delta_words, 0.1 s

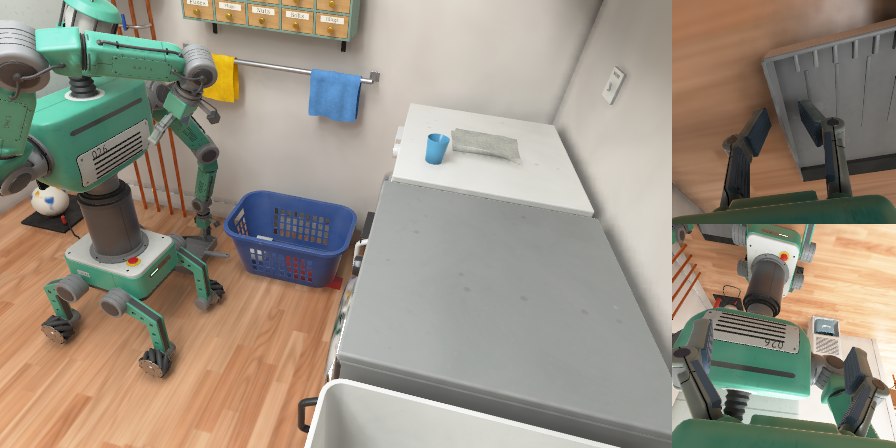R -397 503 1019, -50 86 15, -30 0 -95, 116. L -566 1421 1704, 0 100 0, -23 0 -97, 32. Base. Camera 1455, 5 60 80, 100 -7 0

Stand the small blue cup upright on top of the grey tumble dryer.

R right 0 L right 1 up 2 near 1 B500500500
